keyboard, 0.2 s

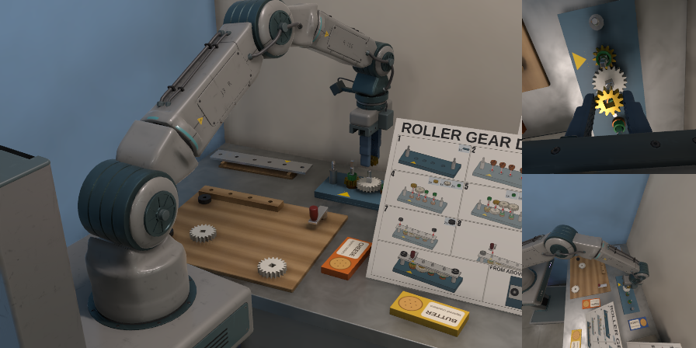R 208 665 1406, 0 100 0, 57 0 82, 33. Base. Camera 765, -2 44 90, 100 5 0

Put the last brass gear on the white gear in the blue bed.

> f9 x12
